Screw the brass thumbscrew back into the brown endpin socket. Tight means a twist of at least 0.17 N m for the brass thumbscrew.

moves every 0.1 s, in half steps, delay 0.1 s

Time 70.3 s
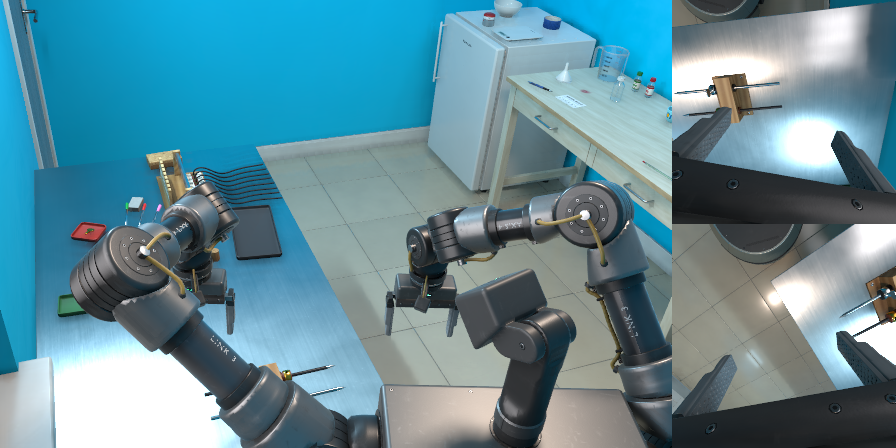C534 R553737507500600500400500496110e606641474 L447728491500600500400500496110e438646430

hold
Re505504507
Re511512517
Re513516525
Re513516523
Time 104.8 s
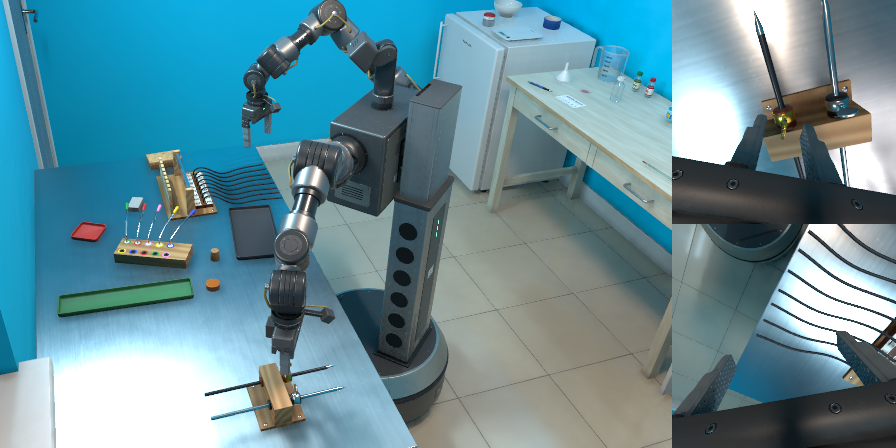C534 R445770764500600500455500411110e497677799 L487783526500600500488500401038e498694595

hold
L501498502
hold
hold
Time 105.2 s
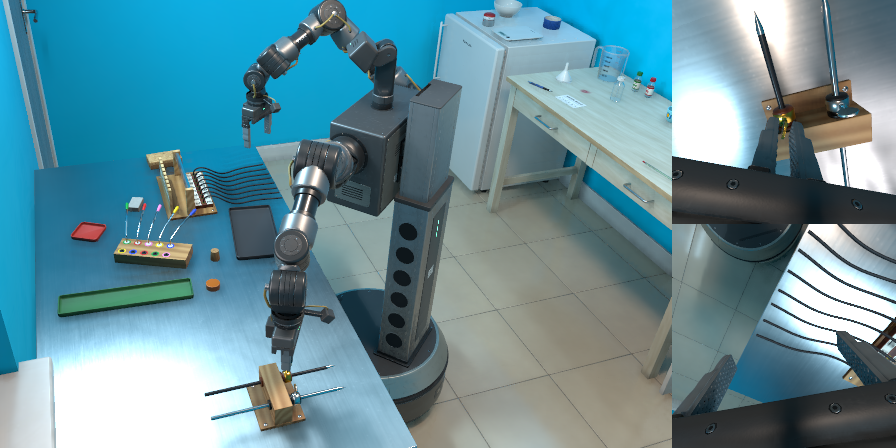C534 R445770764500600500455500411110e497677799 L487783526500600500488500401006e498694595

hold
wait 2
L501500502500518500500
L501500502500546500500
L501500502500574500500
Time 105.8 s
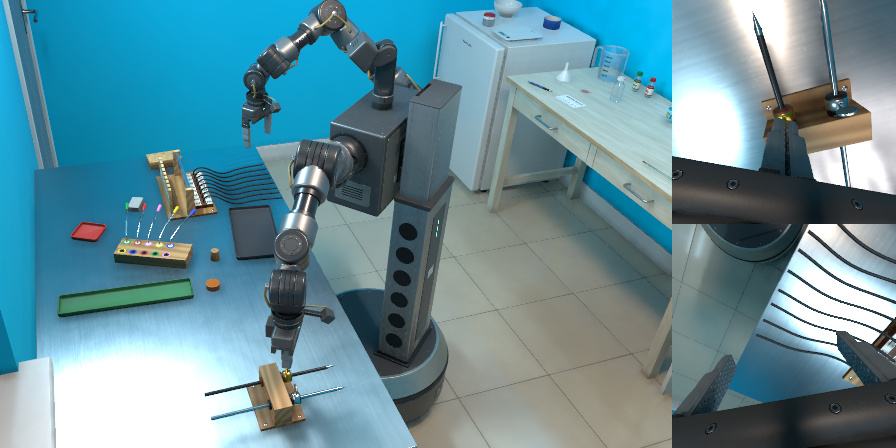C534 R445770764500600500455500411110e497677799 L487783526500600500483500402002e498694595

L501500502500592500500
L499500503500602500500
L499500503500606500500
L501500502500604500500
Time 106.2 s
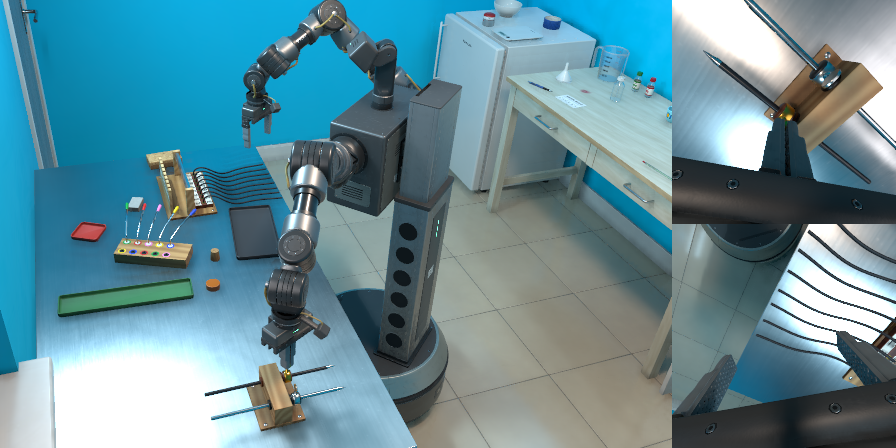C534 R445770764500600500455500411110e497677799 L487783526500600500427500432002e495694595

L501500502500604500500e478512497
L501500502500606500500
L501500502499606498500
L501500502499604498500e491506499
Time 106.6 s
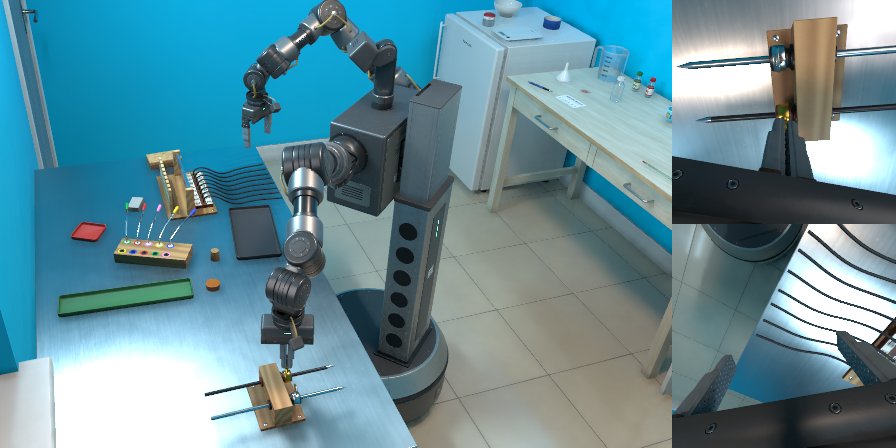C534 R445770764500600500455500411110e497677799 L487783526500600500400500504002e492696595

L501500502500604500500
L501500502500604500500e500500500
L501500502500606500500
L501500502500604500500e500498500
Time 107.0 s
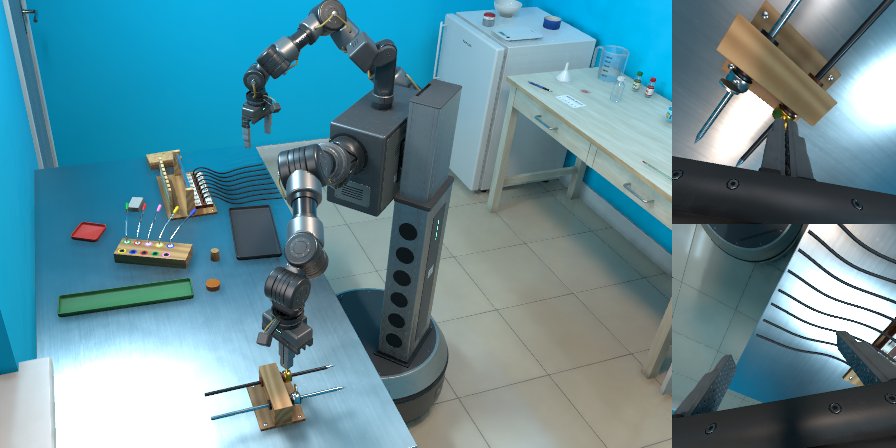C534 R445770764500600500455500411110e497677799 L487783526500600500433500574002e490697594

L501500502500604500500
L501500502500604500500e502500499
L501500502500604500500e503498501
L501500502500604500500e502498499
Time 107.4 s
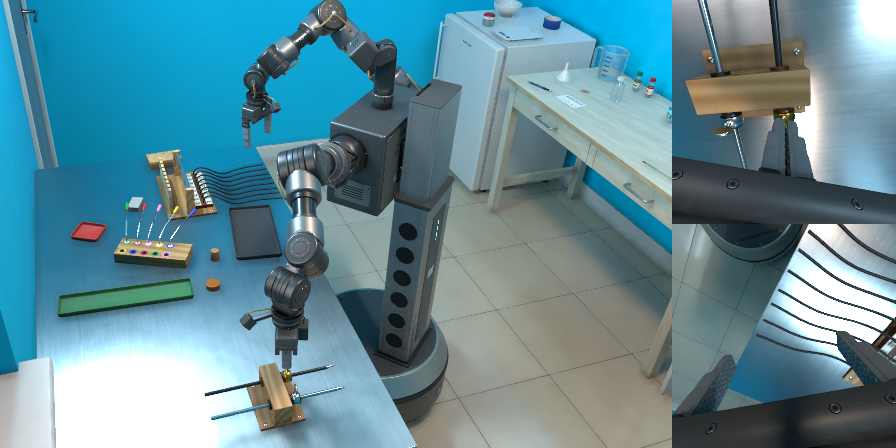C534 R445770764500600500455500411110e497677799 L487783526500600500506500600002e490697594

L501500502500604500500e502500499
L501500502500606500500e500502500
L501500502500604500500e499502498
L501500502500592500500e499502498
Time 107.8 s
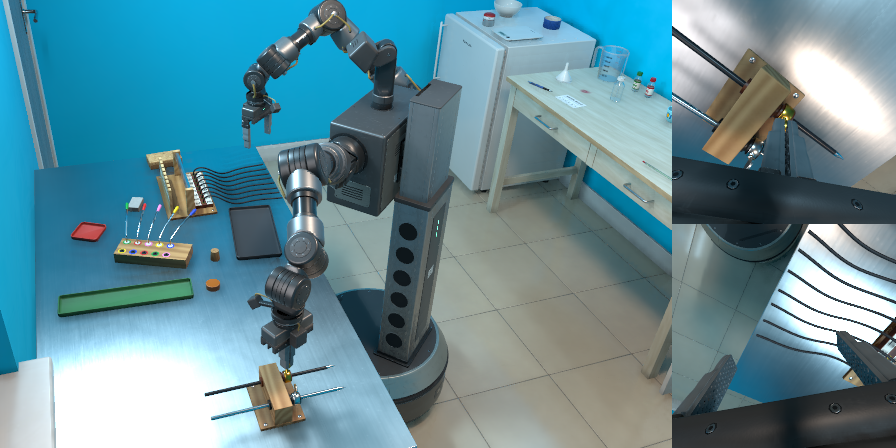C534 R445770764500600500455500411110e497677799 L487783526500600500575500566002e490697594

L501500502499572498500
L500500500500546500500
L500500500500520500500
hold
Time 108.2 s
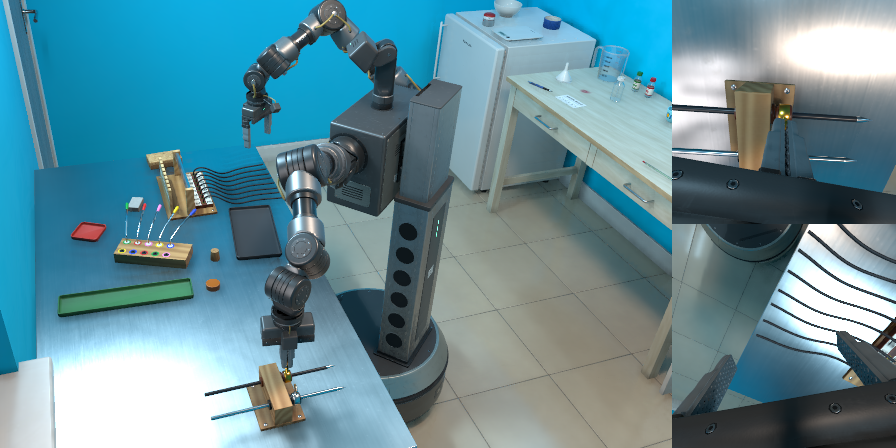C534 R445770764500600500455500411110e497677799 L487783526500600500598500517002e490698594

hold
L500500500500486500527
L500500500500466500500
L500500500500436500500
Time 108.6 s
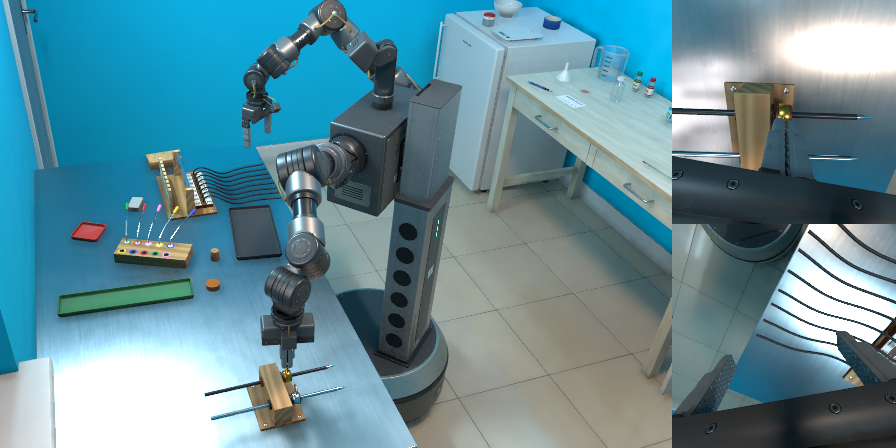C534 R445770764500600500455500411110e497677799 L487783526500600500598500519002e490698594

L502500499500410500500
L501498502500398500500
L501498502500396500500
L500498500500398500500
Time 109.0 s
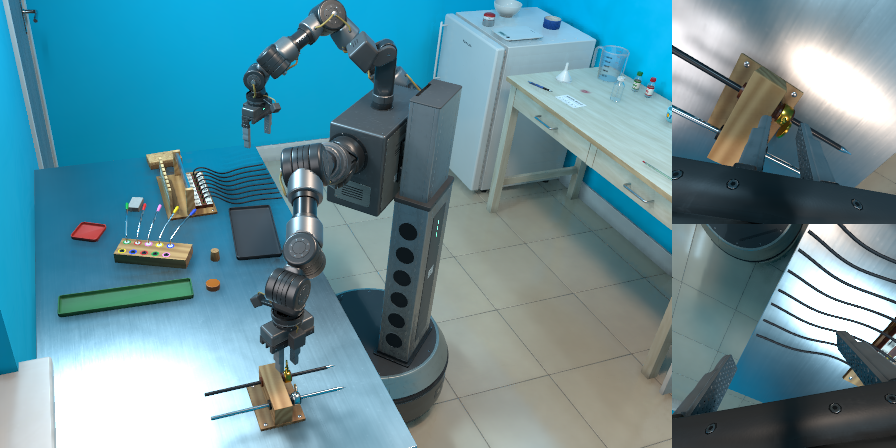C534 R445770764500600500455500411110e497677799 L487784526500600500569500572029e492696595

L500500500500398500500
L500500500499396498500
L500500500499398498500
L500500500498398501500
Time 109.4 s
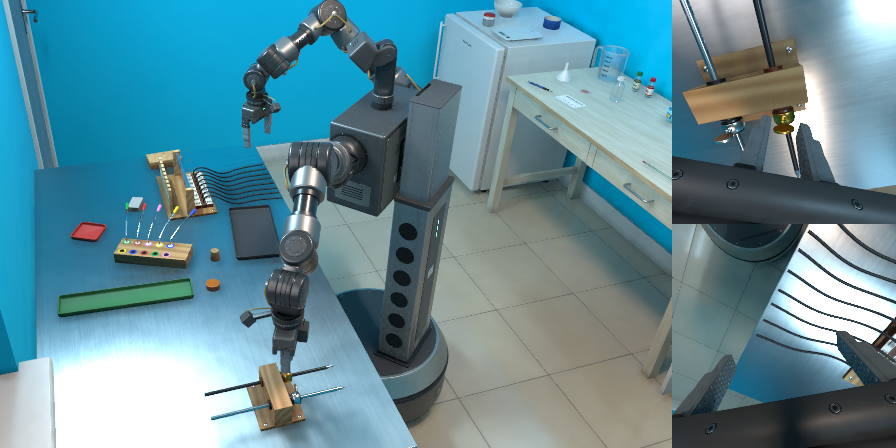C534 R445770764500600500455500411110e497677799 L487784526500600500498500600029e495694595

L500498500498398501500
L502498499500398500500
L500500500500398500500
L500500500500396500500
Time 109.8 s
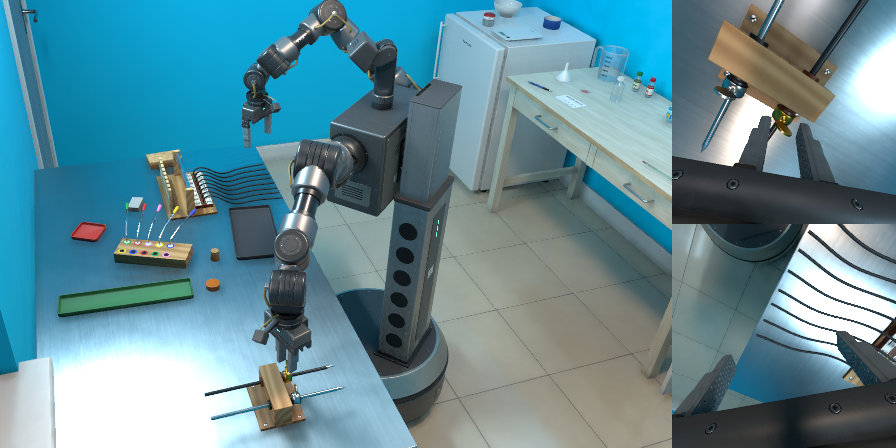C534 R445770764500600500455500411110e497677799 L487784526500600500428500570029e499694595

L501498502500400500471
L501498502500418500500
L500500500499448498500
L500500500499500498500
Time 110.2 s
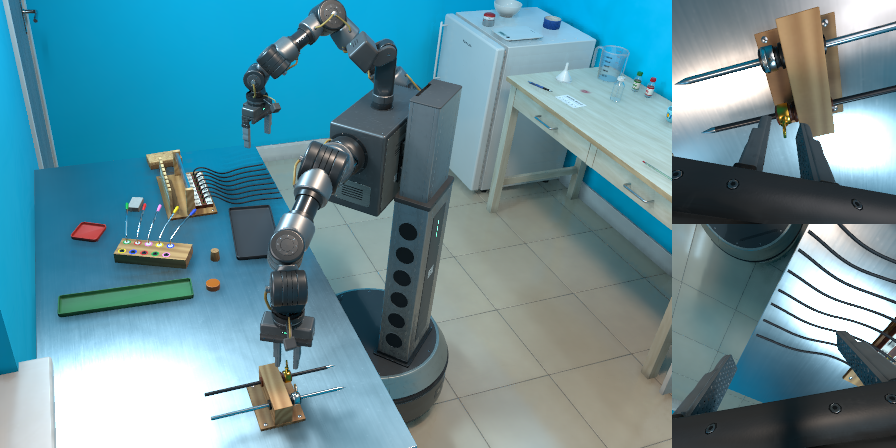C534 R445770764500600500455500411110e497677799 L487783526500600500400500505023e502696593

L500500500500548500500
L500500500500578500500
L500500500500594500500
L500500500500600500500
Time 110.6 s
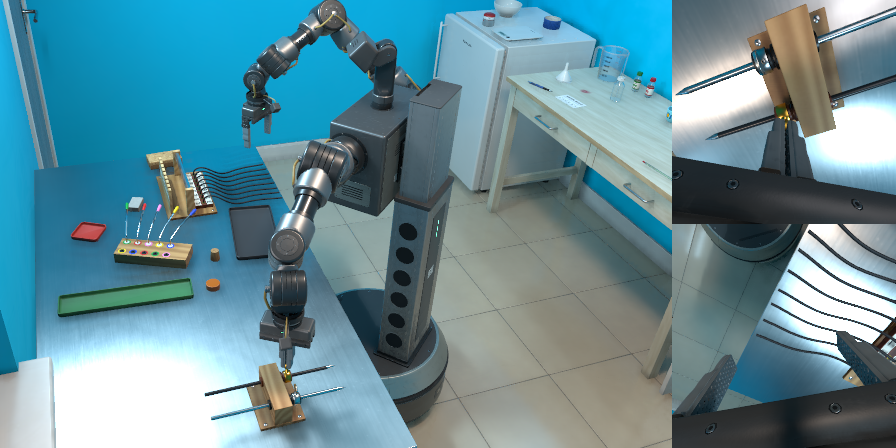C534 R445770764500600500455500411110e497677799 L487784526500600500404500529002e501695594

L500500500499600498500
L500500500499598498500
L500500500500596500500
L500500500500596500500
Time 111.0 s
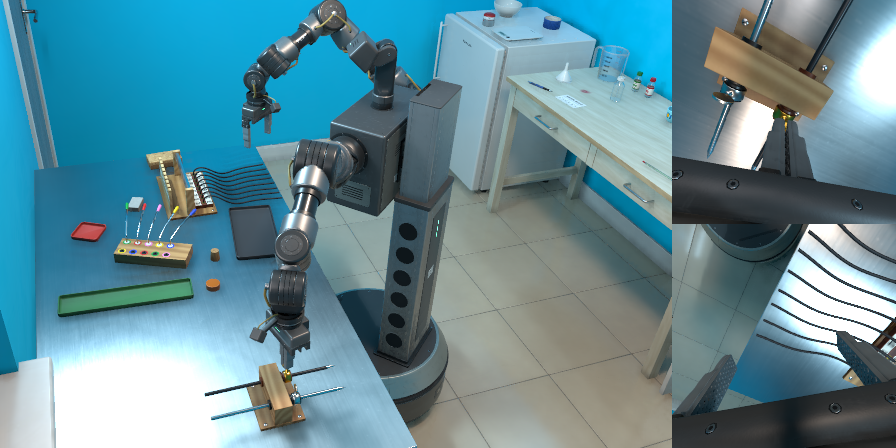C534 R445770764500600500455500411110e497677799 L487784526500600500451500587002e497694595

L500500500499600498500
L500500500499598498500
L501500502500598500500
L501500502500600500500
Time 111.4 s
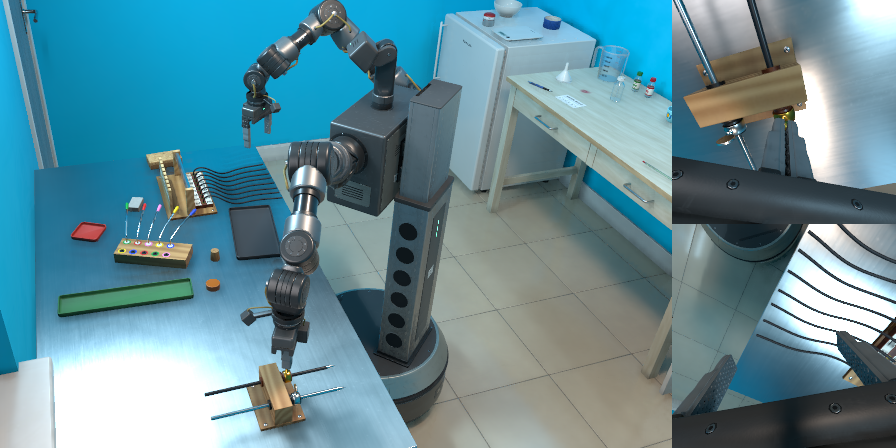C534 R445770764500600500455500411110e497677799 L487784526500600500522500598002e494694595

L501500502499598498500
L501500502499598498500
L501500502500596500500
L501500502500578500500
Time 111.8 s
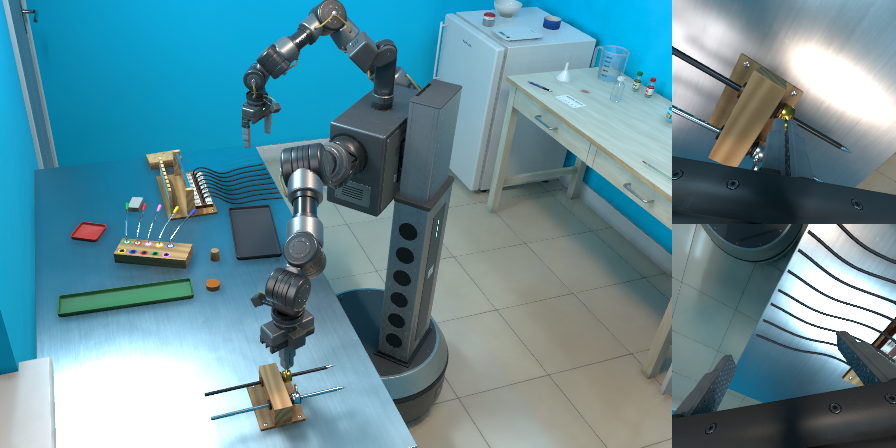C534 R445770764500600500455500411110e497677799 L487784526500600500583500556002e491697594

L501500502500556500500
L501500502500530500500
hold
hold
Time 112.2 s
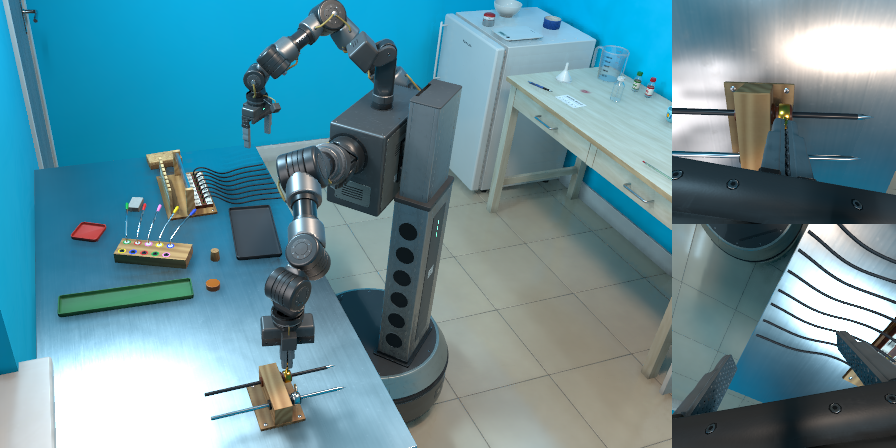C534 R445770764500600500455500411110e497677799 L487784526500600500599500515002e490699594

L501500502500484500527
L501500502500464500500
L501500502498434501500
L500500500498408501500
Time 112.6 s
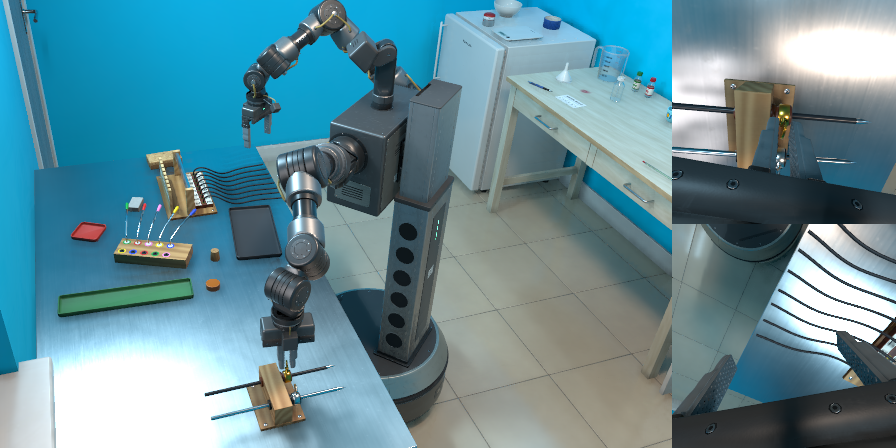C534 R445770764500600500455500411110e497677799 L487784526500600501596500527020e490698594

L500498500500396500500
L500498500500396500500
L500498500500396500500
L500500500500396500500
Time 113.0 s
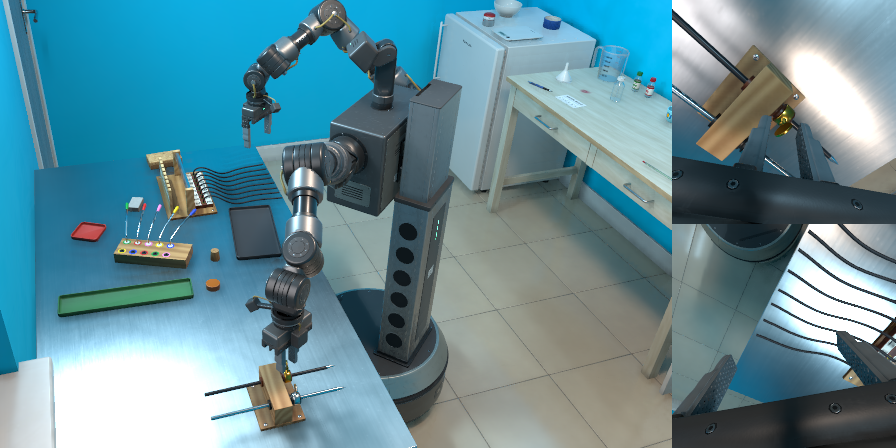C534 R445770764500600500455500411110e497677799 L487784526500600500553500585029e492695595

L500500500500396500500
L500500500500394500500
L500498500499396498500
L500498500499396498500
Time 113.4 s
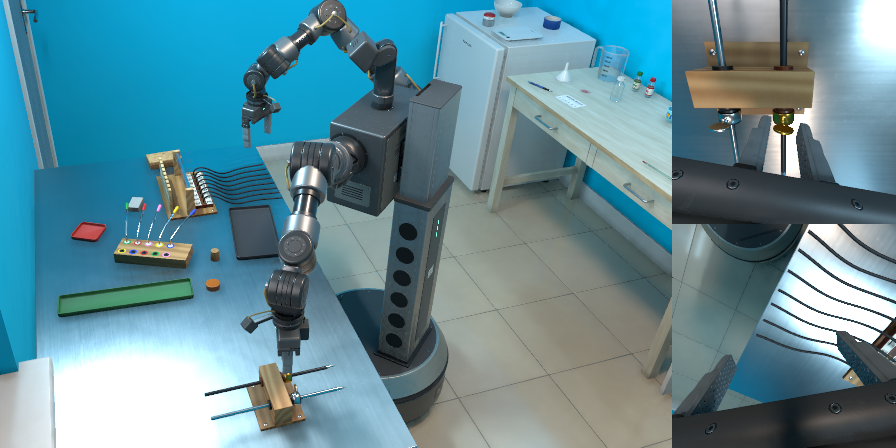C534 R445770764500600500455500411110e497677799 L487784526500600500477499597029e496694595

L500498500498396501500
L500500500498396501500
L503500501500396500500
L500500500500398500500
